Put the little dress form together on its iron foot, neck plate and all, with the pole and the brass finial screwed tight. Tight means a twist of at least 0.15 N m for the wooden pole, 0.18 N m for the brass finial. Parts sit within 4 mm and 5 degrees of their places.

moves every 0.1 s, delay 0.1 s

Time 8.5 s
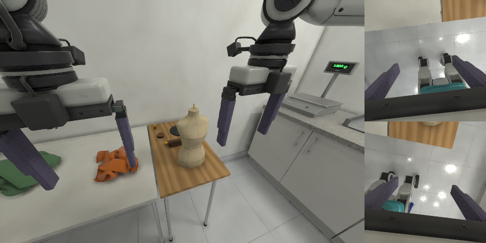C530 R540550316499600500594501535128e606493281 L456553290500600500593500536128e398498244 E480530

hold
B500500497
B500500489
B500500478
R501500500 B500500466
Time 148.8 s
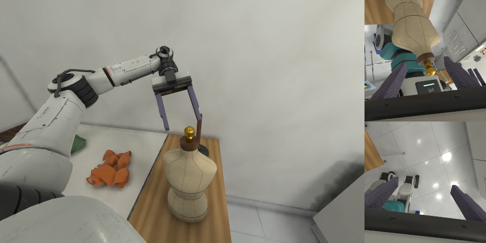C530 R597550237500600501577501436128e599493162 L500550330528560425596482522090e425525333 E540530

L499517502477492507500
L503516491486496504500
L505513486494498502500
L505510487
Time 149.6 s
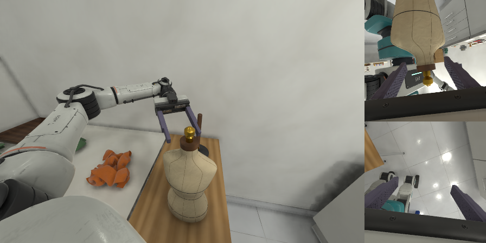C530 R597550237500600500577501436128e599493162 L501559326533537413593500536090e423535334 E540530

hold
L501501495500500501500
L503502489500499501500
L505503484
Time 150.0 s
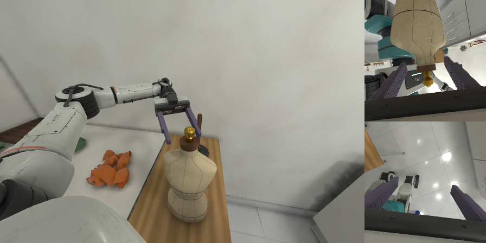C530 R597550237500600500577500436128e599493162 L501560325533537413593501536090e423534334 E540530

L506505482500499500500
L506506484
L505506487500499500500
L504505489
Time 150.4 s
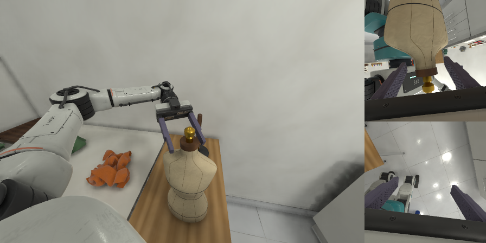C530 R597550237500600500577501436128e599493162 L504562317534538414593501537090e420535333 E540530

L503504491
L503503494
L502502496
L501501497
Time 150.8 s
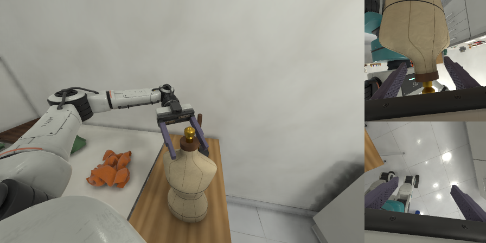C530 R597550237500600500577501436128e599493162 L506563314535538414593501538090e418535332 E540530

L501501497
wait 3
L500500500500500500460
L500500500500500500460
L500500500500500500460
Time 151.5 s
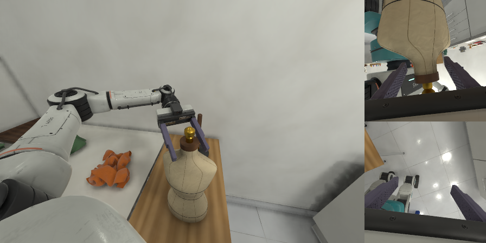C530 R597550237500600500577500436128e599493162 L506564313535538414593501538090e418536332 E540530

hold
L500500500500500500460
L500500500500500500490
L500497500500500500490
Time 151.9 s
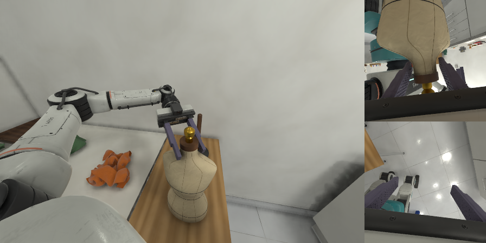C530 R597550237500600500577501436128e599493162 L506564313535538414593501538065e418536332 E540530

L499490500500500500490
L500479500500499499500
L502467501500497499500
L503457505499492499500e491488494
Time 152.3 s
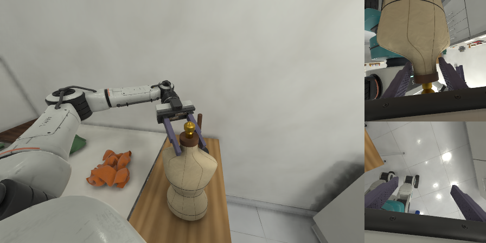C530 R597550237500600500577500436128e599493162 L506558313536538415592501539065e418535332 E540530

L505450510499486499500
L507447514500481499500
L508447516500477499500
L509448520500474499500
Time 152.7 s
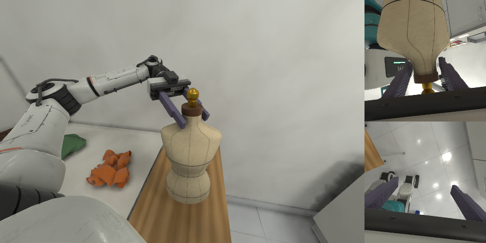C530 R597550237500600500577500436128e598493162 L509536318555538426580501560065e413530329 E540530

L509449523500471498500
L510450526500469498500
L510451530499467499500
L510451534499466499500e493488492
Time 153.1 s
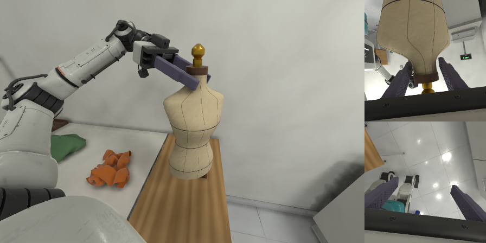C530 R597550237500600500577500436128e599493162 L513514329582539458545501589065e405529323 E540530

L509453536500465499500
L509457540500465499500
L510462546500465498500
L510468552501466498500
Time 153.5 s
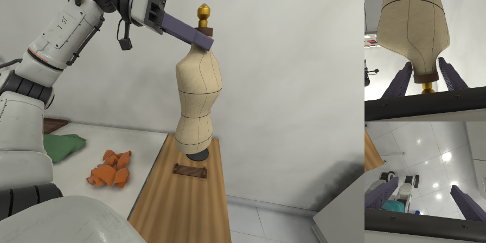C530 R597550237500600500577500436128e599493162 L517495346592539506493501600065e404522321 E540530

L509476555501467499500e515471498
L509485557500469500500e518471498
L509491558500472500500e522474500
L509497558500475500500e526477501
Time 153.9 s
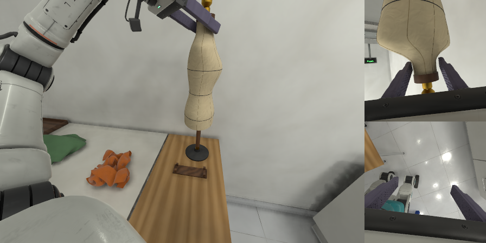C530 R597550237500600500577500436128e599493162 L521486371579538548447501585064e411510320 E540530

L509501556501478500500e528480502
L508503549501482501500
L506505540500487501500
L504508527500492500500
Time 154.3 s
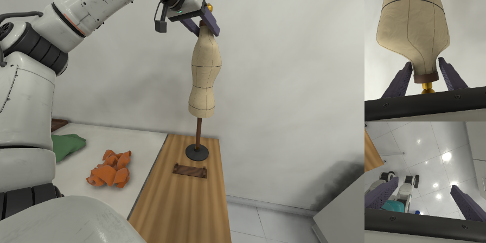C530 R597550237500600500577500436128e598493162 L524486394561538570424501565064e423501321 E540530

L502512513
L500510503
hold
L500500499
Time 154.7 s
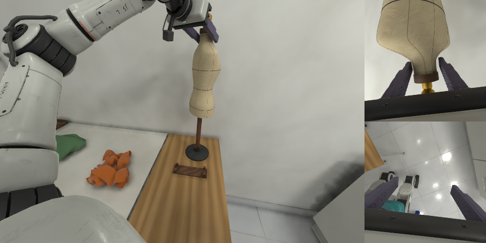C530 R597550237500600500577500436128e599493162 L525491399558537573421501562064e426501323 E540530

hold
hold
L499499499
L499500498
L500501497501499501500
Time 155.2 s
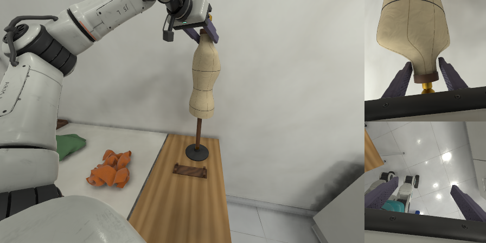C530 R597550237500600500577500436128e598493162 L525491399557538573421501562064e426501323 E540530

L500502497
L500503498
L499503499
L499503499
